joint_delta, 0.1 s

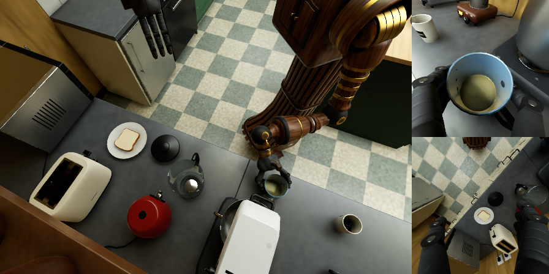R joints 106 -20 10 6 -115 -68, 685 8 535, 0 0 -100, 0 100 0, 126, tips 0 -75 145, 23 74 147, 0 74 147, -23 74 147. L joints -4 16 104 141 97 -7, 426 514 81, 3 82 -57, 100 -4 0, 85, tips 0 50 146, 23 -50 147, 0 -53 147, -23 -52 147. Torso joints 929. Camera 708 590 974, -10 -41 -91, -94 35 -6

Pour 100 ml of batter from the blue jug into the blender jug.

R501500500500499500500 L499499502499500500485t500473497i500513500m500517500r500515500
